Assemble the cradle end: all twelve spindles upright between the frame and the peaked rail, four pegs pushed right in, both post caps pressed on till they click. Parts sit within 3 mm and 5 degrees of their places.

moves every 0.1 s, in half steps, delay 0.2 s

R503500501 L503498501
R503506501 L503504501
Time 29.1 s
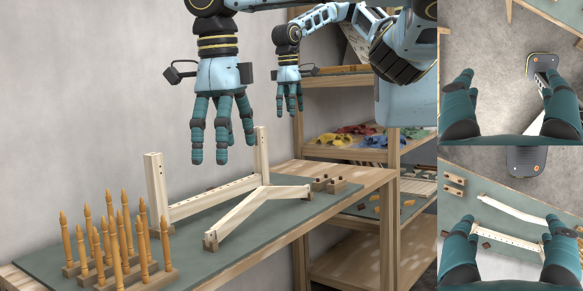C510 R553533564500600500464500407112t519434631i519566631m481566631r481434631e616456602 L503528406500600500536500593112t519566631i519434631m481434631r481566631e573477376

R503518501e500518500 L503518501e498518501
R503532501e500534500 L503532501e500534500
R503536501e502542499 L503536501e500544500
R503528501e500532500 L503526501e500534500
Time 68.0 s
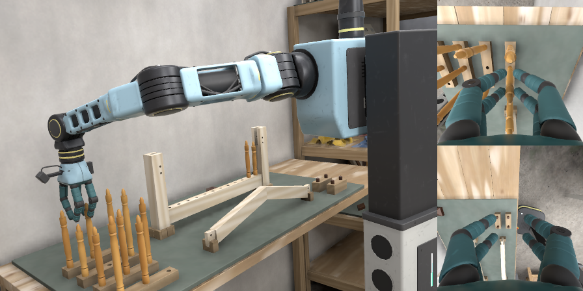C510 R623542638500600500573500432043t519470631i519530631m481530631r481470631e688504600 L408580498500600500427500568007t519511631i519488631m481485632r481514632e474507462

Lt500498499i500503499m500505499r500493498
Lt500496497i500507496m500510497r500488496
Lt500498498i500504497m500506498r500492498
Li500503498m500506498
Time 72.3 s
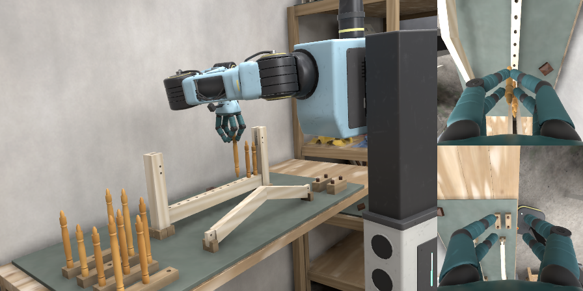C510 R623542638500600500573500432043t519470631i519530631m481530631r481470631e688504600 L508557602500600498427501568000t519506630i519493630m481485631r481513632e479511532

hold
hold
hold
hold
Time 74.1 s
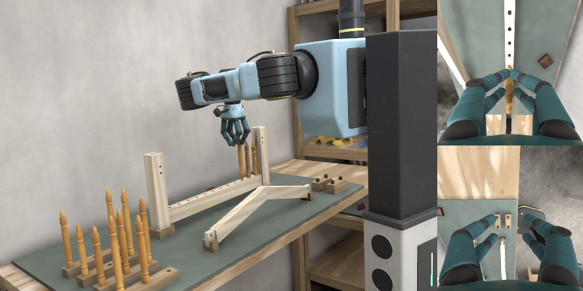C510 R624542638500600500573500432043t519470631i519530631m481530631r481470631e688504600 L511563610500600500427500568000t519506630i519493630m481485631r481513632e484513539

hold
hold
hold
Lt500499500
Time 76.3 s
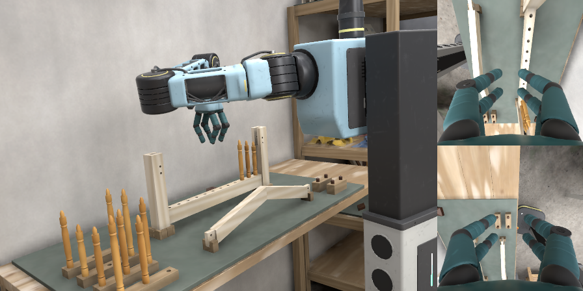C510 R623542638500600500573500432043t519470631i519530631m481530631r481470631e688504600 L491549561500600501427499568024t519520631i519480631m481480631r481521631e466508489

L453488379
L453488379
L453490379e573484383
L451492379
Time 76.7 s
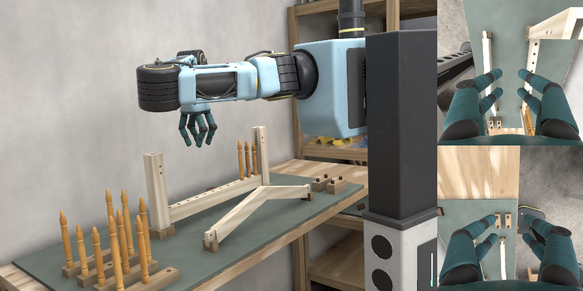C510 R623542638500600500573500432043t519470631i519530631m481530631r481470631e688504600 L482547540500600501427499568024t519520631i519480631m481480631r481521631e473504464

L451494379
L451496379
L453498379
L453502379e588504442
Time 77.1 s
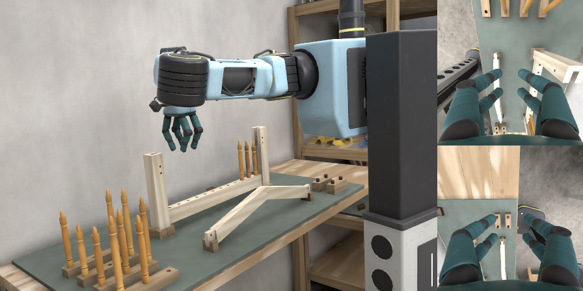C510 R623542638500600500573500432043t519470631i519530631m481530631r481470631e688504600 L473546518500600501427500568024t519520631i519480631m481480631r481521631e488502444

L453508379
L452514381
L452520381
L452524381e556504478
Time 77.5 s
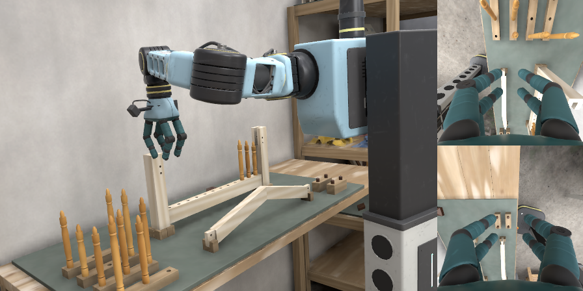C510 R623542638500600500573500432043t519470631i519530631m481530631r481470631e688504600 L465546497500600501427500568024t519520631i519480631m481480631r481521631e504502432

L454528381e547508483
L455532384
L458540392
L467556418
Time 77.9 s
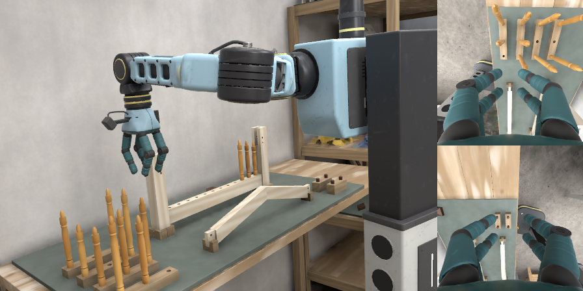C510 R623542638500600500573500432043t519470631i519530631m481530631r481470631e688504600 L456550476501600501427500568024t519520631i519480631m481480631r481521631e515502428

L479574448e506512498
L491586475e503518497
L497588491
L499580496
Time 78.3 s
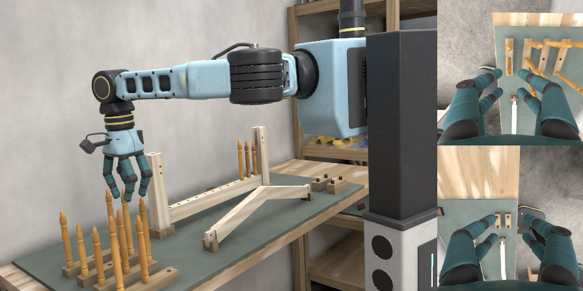C510 R623542638500600500573500432043t519470631i519530631m481530631r481470631e688504600 L450560460501600501427500568024t519520631i519480631m481480631r481521631e518503427

L501568497
L502542499
L502518499
hold
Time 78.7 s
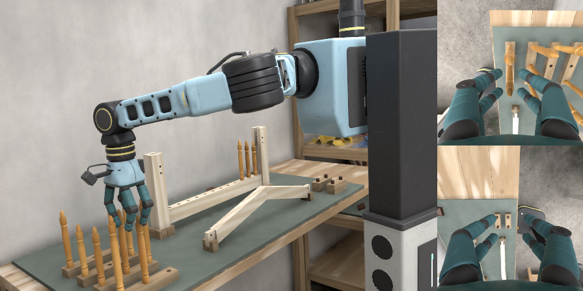C510 R623542638500600500573500432043t519470631i519530631m481530631r481470631e688503600 L449575459501600500427500568024t519520631i519480631m481480631r481521631e517506427

hold
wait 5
L503500501t500494500i500505500m500505500r500495500
hold
L503502501t500494500i500505500m500505500r500495500
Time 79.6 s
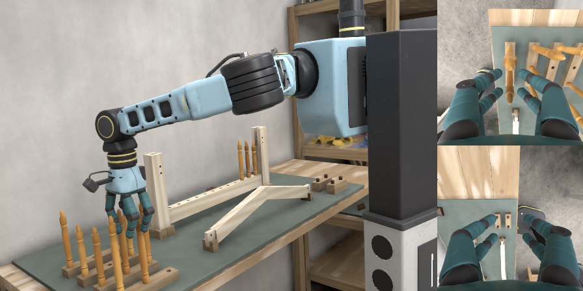C510 R623542638500600500573500432043t519470631i519530631m481530631r481470631e688503600 L449577459500600500427500568024t519520631i519480631m481480631r481521631e517506427

Lt500494500i500505500m500505500r500495500
Lt500494500i500505500m500505500r500495500
Lt500494500i500505500m500501500r500499500
Lt500494500i500505500m500499500
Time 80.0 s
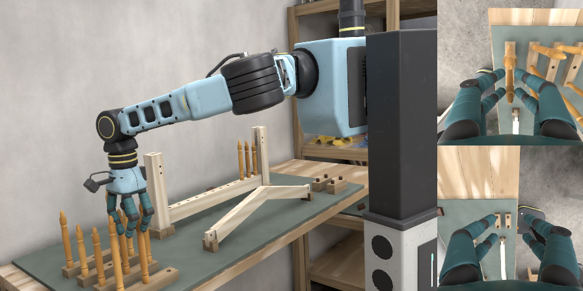C510 R623542638500600500573500432043t519470631i519530631m481530631r481470631e688503600 L449577460500600500427500568011t519513631i519485631m481485631r481516631e517506427

Lt500495500i500505500
Li500505500
Lt500498499i500503499m500504499r500496499
Lt500495497i500507496m500509497r500491497
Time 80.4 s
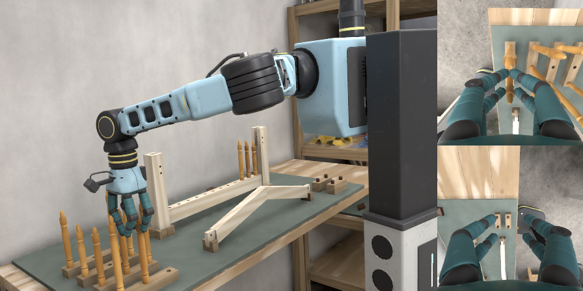C510 R623542638500600500573500432043t519470631i519530631m481530631r481470631e688503600 L449577460500600500427500568000t519506632i519491631m481484632r481515632e517506427

Lt500496498i500505497m500507498r500494498
Li500504498
hold
L502494499
L502486499
L502460499t500498499i500504498e508500497
L502432499e509496497
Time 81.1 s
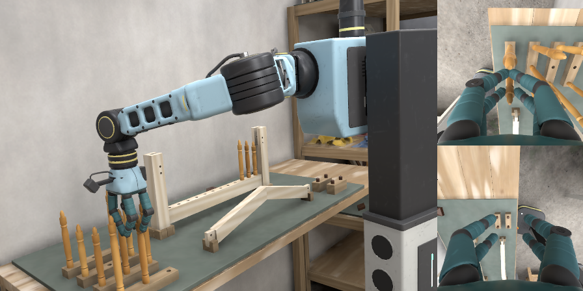C510 R623542638500600500573500432043t519470631i519530631m481530631r481470631e688503600 L449577460500600500427500568000t519504631i519492631m481485631r481514631e517506427

Re500500500 L505402502e512488498
L512390511e508482499
L536408536e512484498
L559438564e516488497
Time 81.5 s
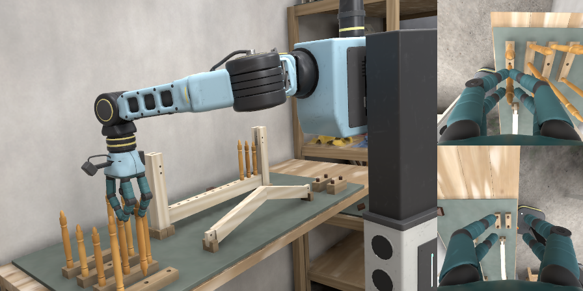C510 R623542638500600500573500432043t519470631i519530631m481530631r481470631e688503600 L450566460500600500427500568000t519505631i519492631m481486631r481514631e518505427

L576468583e514496497
L579488593e506498498
L567498606i500503498e478500504
L549500616e443498514
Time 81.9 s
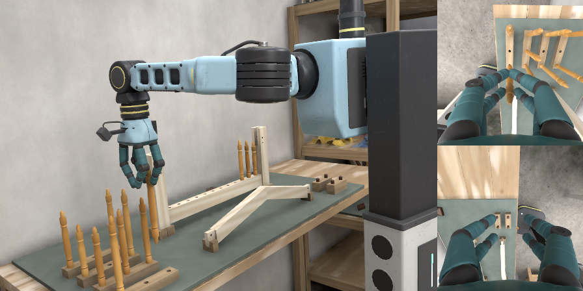C510 R623542638500600500573500432043t519470631i519530631m481530631r481470631e688504600 L458553469499600499427500568000t519505631i519492631m481486631r481514631e521502426

L535500623e416496526
L526502627e400498535
L524502627e389500552
L524500629e384506567
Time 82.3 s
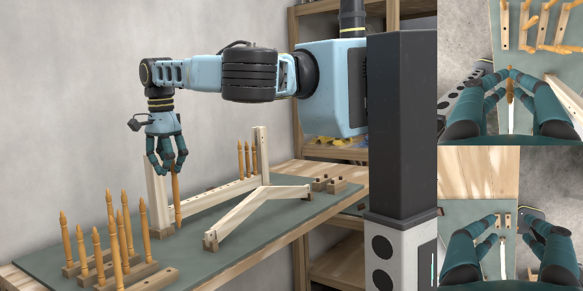C510 R623542638500600500573500432043t519470631i519530631m481530631r481470631e688504600 L468553489499600499427500568000t519504631i519491630m481486631r481514631e513502428

L524500627i500504499
L524500627
L526500627
L528500628
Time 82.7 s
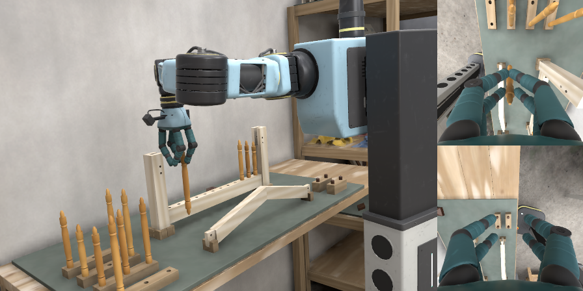C510 R623542638500600500573500432043t519470631i519530631m481530631r481470631e688503600 L472553513500600499427501568000t519504631i519491630m481486631r481514631e492502440

L532500627
L536500625
L543500623
L551500620
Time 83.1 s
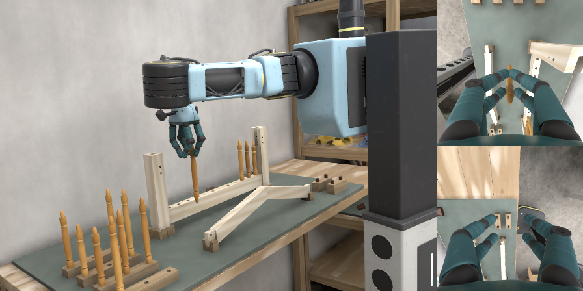C510 R623542638500600500573500432043t519470631i519530631m481530631r481470631e688503600 L476553536500600499427501568000t519504631i519491631m481486631r481514631e475504460

L555502619
L556502616
L558502615
L558502615e510500630
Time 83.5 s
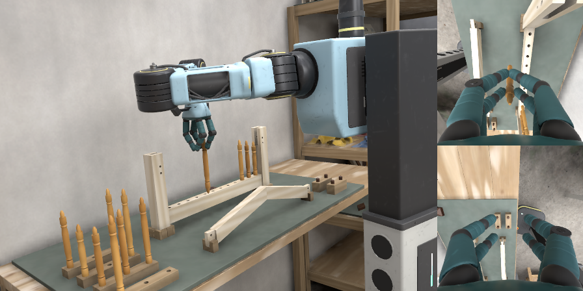C510 R623542638500600500573500432043t519470631i519530631m481530631r481470631e688503600 L484553558500600499427501568000t519504631i519491631m481486631r481514631e467507484

Re499504503 L558502615e521498626
L556500616
L554502612
L552508605
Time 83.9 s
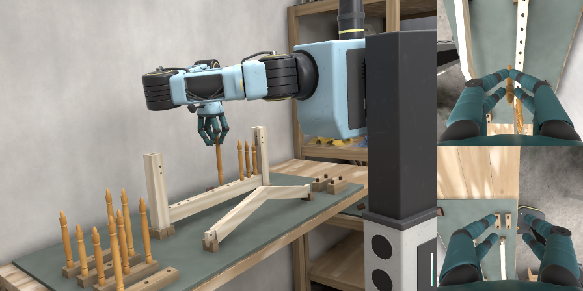C510 R623542638500600500573500432043t519470631i519530631m481530631r481470631e688505600 L494554579500600499427501568000t519504631i519491631m481486631r481514631e468508508

L542516583
L531520559
L517516530
Lt500499499
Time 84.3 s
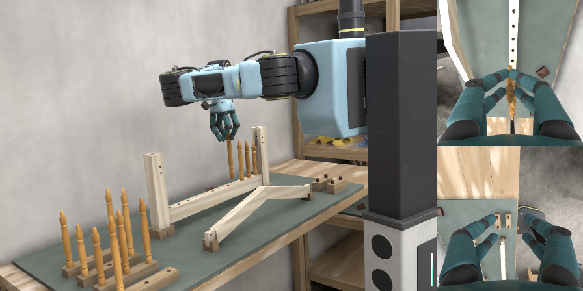C510 R624542638500600500573500432043t519470631i519530631m481530631r481470631e688504600 L503555599500600498427501568000t519504631i519491631m481486631r481514631e476508528

L503500501
hold
Lt500498499
L499500498
